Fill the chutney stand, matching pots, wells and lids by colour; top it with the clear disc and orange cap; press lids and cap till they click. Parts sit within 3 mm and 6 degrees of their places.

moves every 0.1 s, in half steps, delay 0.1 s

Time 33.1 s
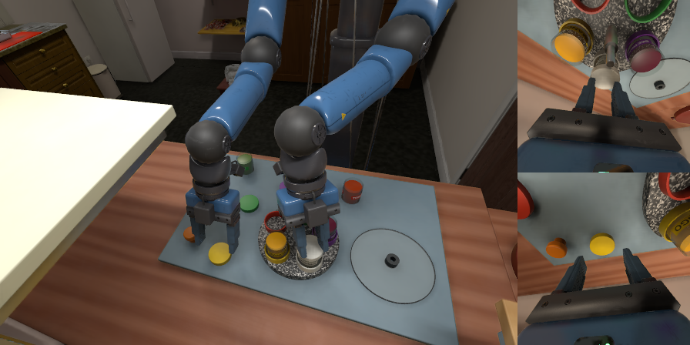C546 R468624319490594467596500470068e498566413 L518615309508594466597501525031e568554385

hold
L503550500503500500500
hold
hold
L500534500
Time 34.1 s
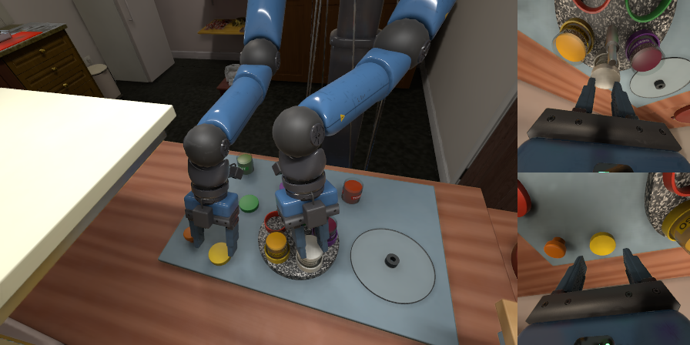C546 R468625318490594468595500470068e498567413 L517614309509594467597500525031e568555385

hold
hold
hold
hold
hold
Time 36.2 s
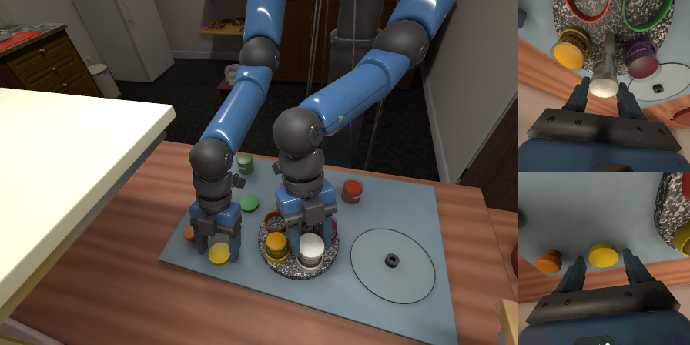C546 R468633318490594468595500470068e497566413 L517617311508594467597500526050e569556386

R500502500 L500504500
L500510500500500500513
L500508500
R501500501
L500502503
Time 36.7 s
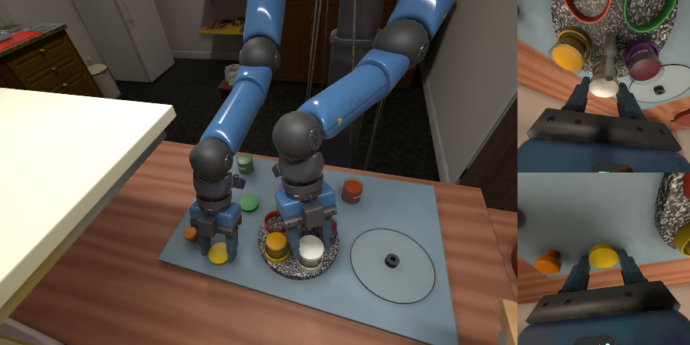C546 R468633318490594468595500470051e497566412 L517618311508594467597500526050e569556386

hold
L500500500
L500496500
R500498500 L501484501
R500494500 L503468505500504500500
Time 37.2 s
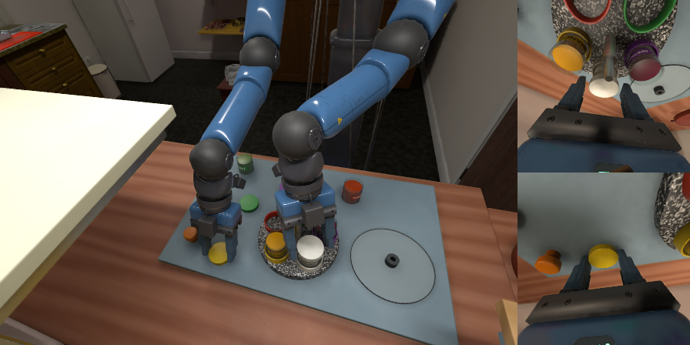C546 R468633318490594468595500470051e497566413 L517618311508594467597500526063e569556386

R500482500 L512446519500512500500
R504468501500502500500 L526432537500522500505
R514446502500508500500 L536442550500530500500
R524428500500516500500 L542462558500536500500
R538432499500524500500 L545478561501538499500
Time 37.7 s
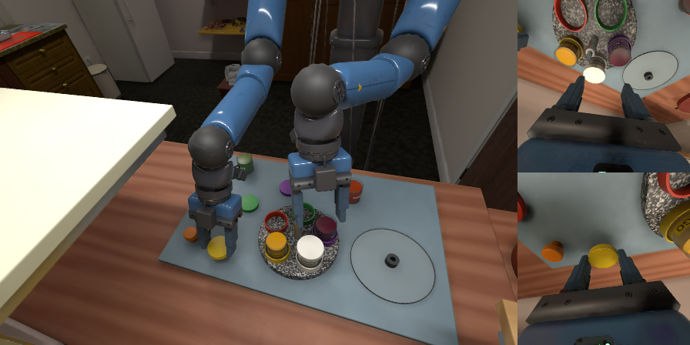C546 R470624318489594468594500466051e498567414 L523603320501594466600501506068e576566393

R549446499500532500500 L543490560501538499500
R552464496500534500500 L542498558499538499500
R552476496500534500500 L542502558500538500500
R552484498500534500500 L542504561501538499500
R552488498500534500500 L542504561501536499500
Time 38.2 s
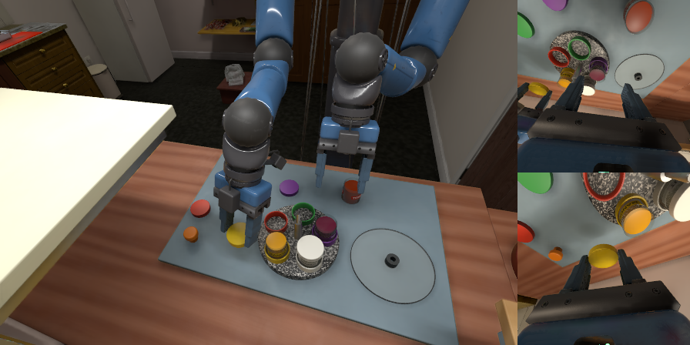C546 R483612317479594473579500439051e506567412 L535601336489594467595501470068e590578407

R552490498500534500500 L540506560500536500500
R551490497500534500500 L540508557500536500500
R545494497500530500500 L537508552501534499500
R537498498501524499500 L531508544501528499500
R524502497501516499500 L520508531500518500500
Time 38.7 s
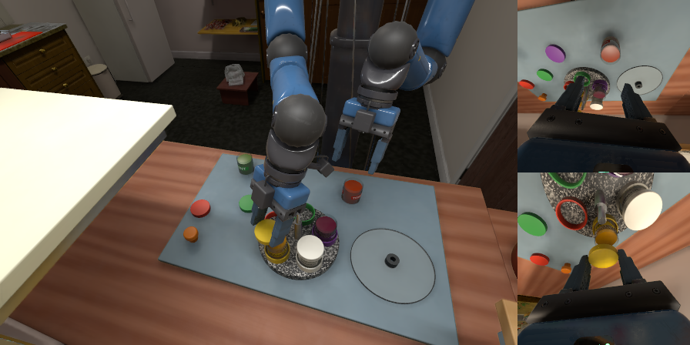C546 R497610317472594480557500418051e514564408 L546603352479594473580500440068e604584420

R516506501500510500500 L512508519500512500500
L505506510
hold
hold
hold
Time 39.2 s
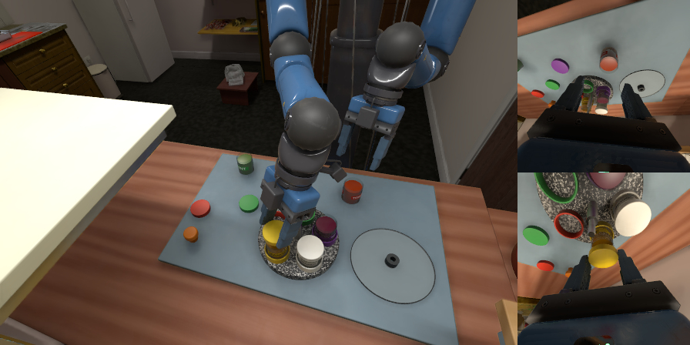C546 R500611317471594482551500414051e516563406 L548604356477594474575500434068e608585424

R500510500
R500520500
R500524500
R500522500
R500518500
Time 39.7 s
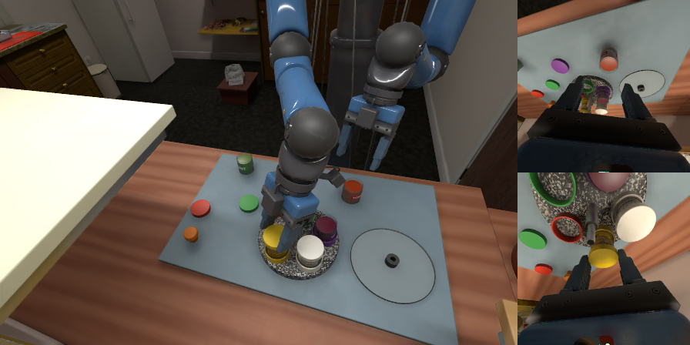C546 R500615316471594483551500414051e516563407 L548604356477594474575500434068e608585424

R500512500500500500513
R500504500
hold
hold
R499498499
